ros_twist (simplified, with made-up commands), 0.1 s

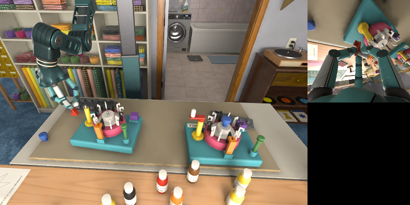R 98 556 178, -31 17 -93, -93 17 34, 13, tips 0 -13 152, 13 8 152, -14 8 152. Base. Camera -168 1089 559, -8 -80 -59, -100 10 0

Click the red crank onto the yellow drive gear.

twist: {linear: {x: -0.030, y: -0.001, z: 0.008}, angular: {x: 0.08, y: 0.67, z: -0.07}}
gripper: {position: 0.000}
thumb: {thumb_x: 0.000, thumb_y: 0.000, thumb_z: 0.000}
index: {index_x: 0.000, index_y: 0.000, index_z: 0.000}
middle: {middle_x: 0.000, middle_y: 0.000, middle_z: 0.000}
cmd_vel: {linear: {x: 0.000, y: 0.000}, angular: {z: 0.00}}
